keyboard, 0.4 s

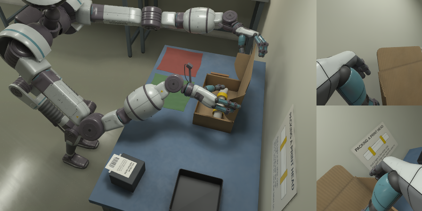R 311 859 840, 91 30 28, 29 -1 -96, 107, tips 21 -11 152, 30 127 154, 6 106 154. L 481 846 1128, 12 66 -74, -68 60 43, 75, tips 21 -10 153, 30 -105 155, 6 -106 154. Base. Camera 1939, 0 74 68, 100 0 0

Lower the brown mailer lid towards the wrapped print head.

R> w2 x1 L> a2 s2 x1
